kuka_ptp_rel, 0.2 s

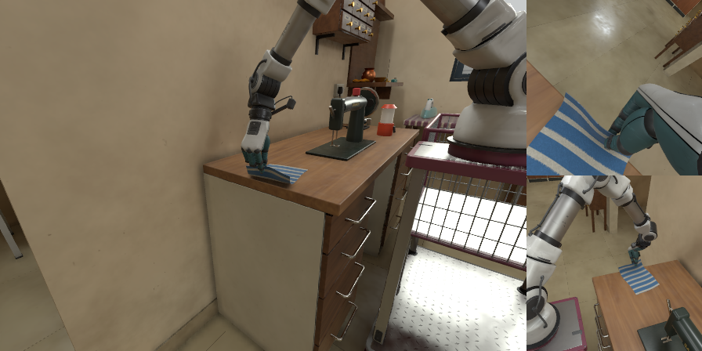R joints 51 45 -21 101 -126 -44 59, 546 -601 804, -28 -6 -96, 94 19 -29, 0, tips 15 39 125, 17 54 126, 6 43 68, -10 40 60. Camera 1058 -177 1029, -72 -59 -35, -63 78 -1

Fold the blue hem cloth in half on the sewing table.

PTP_REL {A1 4.65, A2 -0.83, A3 2.59, A4 0.86, A5 3.74, A6 -2.56, A7 -5.68}
SET_middle({middle_x 0.0, middle_y 0.0, middle_z -1.9})
